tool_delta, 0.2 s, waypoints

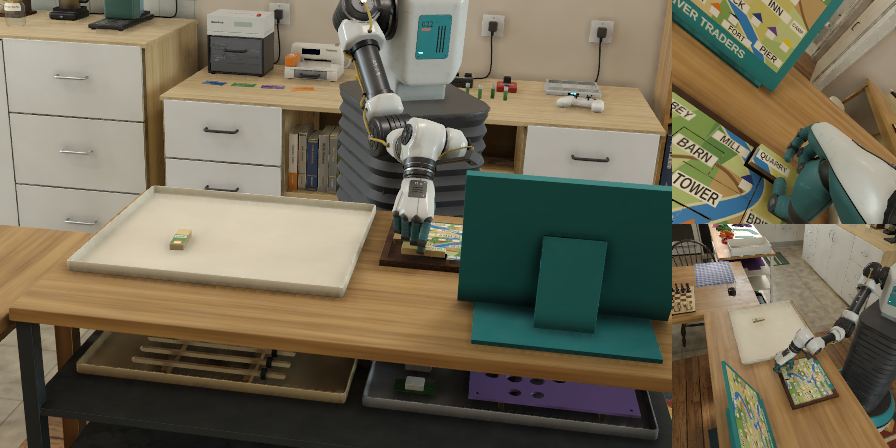R 185 679 1680, 1 100 2, -15 2 -99, 13, tips 18 27 107, 18 65 108, 6 45 63, -10 43 56, -22 41 51. Base. Camera 708, 1 35 94, 100 -3 0

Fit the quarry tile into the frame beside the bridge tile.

R500500507500500500487t500510495i502489495m500499500r500500500l501499500
